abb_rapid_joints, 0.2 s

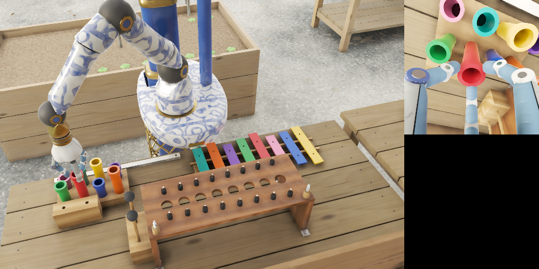R joints 47 32 -16 107 12 43 -150, 288 -385 163, 0 0 -100, 17 99 0, 38, tips 0 -27 147, 23 13 147, -23 14 147. Torso joints 540. Base. Camera 1166 -155 1040, -72 17 -67, 25 97 -3
MoveAbsJ [46.9,31.8,-15.7,107.2,12.1,42.7,-149.6], vmax, fine, tool0;
g_MoveTo 37.8;
Set_thumb [0.0,-27.1,146.9];
Set_index [23.1,13.5,146.6];
Set_middle [-23.2,13.6,146.6];
Set_torso [540.0];
Set_base [0.0,0.0,0.0];

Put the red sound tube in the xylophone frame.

MoveAbsJ [46.7,30.5,-16.0,107.0,11.6,44.1,-149.2], vmax, fine, tool0;
g_MoveTo 20.2;
Set_thumb [0.0,-12.1,139.9];
Set_index [3.1,2.5,136.6];
Set_middle [-4.1,1.6,136.6];
Set_base [0.0,-0.1,0.0];
